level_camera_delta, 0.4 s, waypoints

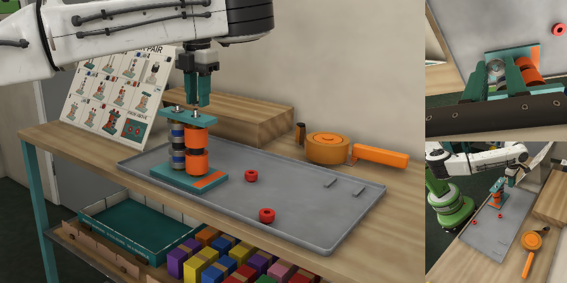R -36 264 942, 0 100 1, 77 0 -64, 29. Camera 432, 0 37 93, 100 0 0

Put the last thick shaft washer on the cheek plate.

R499448416499500501490
